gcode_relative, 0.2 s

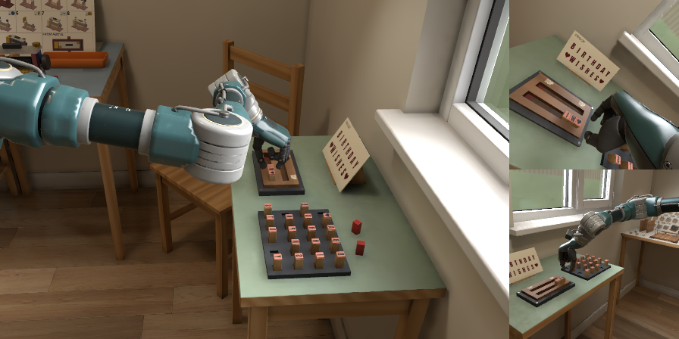R 618 -233 81, -1 2 -100, 76 -65 -1, 11, tips 15 29 124, 15 66 126, 6 43 74, -10 40 66, -21 40 58. Base. Camera -125 -894 687, 61 59 -53, 71 -71 3

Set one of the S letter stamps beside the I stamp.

G91 G1 X-34.0 Y-29.3 Z-0.4 A-0.3 B-0.4 C0.3 S10.3
